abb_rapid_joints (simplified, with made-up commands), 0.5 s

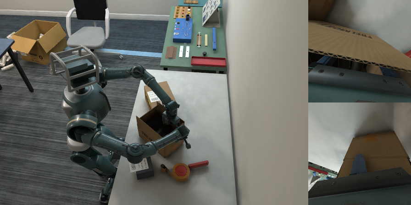R joints 85 29 -93 62 113 -69 -101, 586 -120 156, -1 45 -89, -78 -57 -28, 0. L joints 102 -7 -125 55 -57 69 94, 539 -38 156, 0 0 -100, 68 -74 0, 110. Torso joints 392. Base. Camera 445 -1048 1496, 0 68 -73, 100 -3 -4
T_ROB_R: MoveAbsJ [84.6,29.0,-93.1,62.4,112.6,-69.5,-101.5], v10, fine, tool0;
T_ROB_R: g_MoveTo 0.0;
T_ROB_L: MoveAbsJ [102.1,-6.9,-124.8,54.8,-57.2,69.5,94.3], v10, fine, tool0;
T_ROB_L: g_MoveTo 109.8;
Set_torso [392.4];
Set_base [0.0,0.0,0.0];

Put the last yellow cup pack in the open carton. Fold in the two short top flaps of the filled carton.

T_ROB_R: MoveAbsJ [89.8,31.5,-93.1,64.7,114.8,-72.9,-98.6], v100, fine, tool0;
T_ROB_R: g_MoveTo 20.0;
T_ROB_L: MoveAbsJ [100.9,-7.2,-125.1,54.3,-57.9,68.7,94.3], v20, fine, tool0;
T_ROB_L: g_MoveTo 110.0;
Set_base [0.0,-0.1,0.0];
